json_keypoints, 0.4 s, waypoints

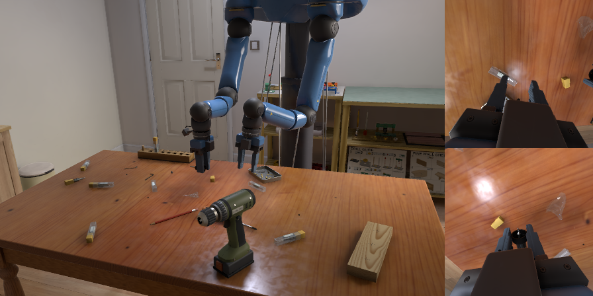R 591 -10 826, 1 1 -100, 99 16 1, 30. L 516 147 842, 11 -6 -99, 19 -98 8, 44. Base. Camera 1563 930 1367, -72 -62 -32, -64 76 -3
{"right": {"points": [589.9, -10.5, 945.7, 566.8, -13.6, 825.3, 616.1, -5.7, 826.0]}, "left": {"points": [503.6, 154.2, 961.1, 522.6, 115.2, 844.8, 510.3, 177.8, 839.4]}, "base": [0.0, 0.0, 0.000]}

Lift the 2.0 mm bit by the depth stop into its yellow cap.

{"right": {"points": [641.9, -73.0, 958.3, 628.0, -77.7, 837.4, 667.5, -69.0, 839.3]}, "left": {"points": [565.0, 83.9, 942.0, 553.6, 33.0, 830.7, 522.1, 76.3, 827.1]}, "base": [0.3, -0.1, 0.000]}
